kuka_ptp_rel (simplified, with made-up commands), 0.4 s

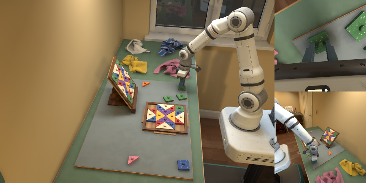R joints 36 19 123 0 38 -16, 400 -252 38, 0 -1 -100, 34 94 -1, 26. Torso joints 451. Base. Camera 522 1093 925, 10 -81 -58, -99 -13 2

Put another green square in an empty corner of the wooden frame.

GRIP(7.7)
